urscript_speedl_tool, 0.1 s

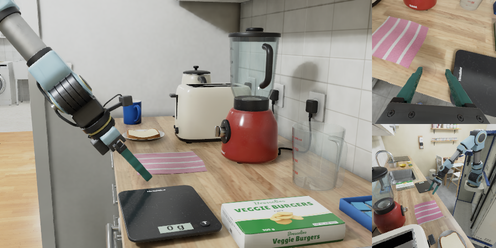R -104 297 841, 56 79 27, 42 1 -91, 60. Camera 338, 0 21 98, 100 -1 0

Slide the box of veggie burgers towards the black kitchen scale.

speedl(in_tool([-0.004, 0.018, 0.018, 0.00, 0.00, 0.00]), a=5)
rq_move(64)
